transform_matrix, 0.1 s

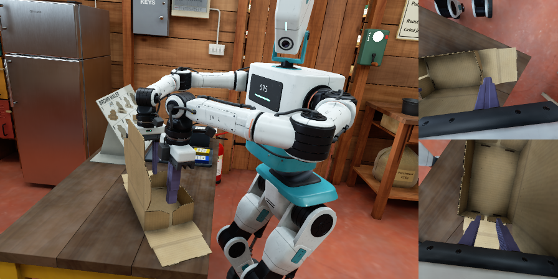R 528 -65 76, 0 8 -100, 99 13 1, 43. L 505 193 119, 5 -3 -100, -13 99 -4, 0. Base. Camera 681 859 541, -36 -87 -34, -93 35 8
right matrix: -0.129 0.992 0.002 0.528 0.989 0.128 0.076 -0.065 0.075 0.012 -0.997 0.076; gripper: 0.043
left matrix: -0.991 -0.126 0.053 0.505 -0.128 0.991 -0.030 0.193 -0.049 -0.036 -0.998 0.119; gripper: 0.000
base: 0.000 0.000 0.000

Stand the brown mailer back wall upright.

right matrix: -0.127 0.992 -0.011 0.528 0.989 0.128 0.069 -0.066 0.070 -0.002 -0.998 0.060; gripper: 0.046
left matrix: -0.992 -0.126 0.025 0.503 -0.127 0.991 -0.033 0.258 -0.021 -0.035 -0.999 0.106
